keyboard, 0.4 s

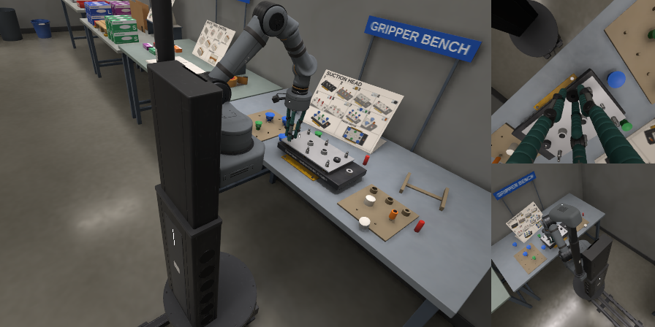R 246 626 1076, 0 100 1, -63 0 78, 27. Base. Camera 748, 5 59 80, 100 -8 0

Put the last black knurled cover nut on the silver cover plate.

> d32 r17 w42 q47 x6
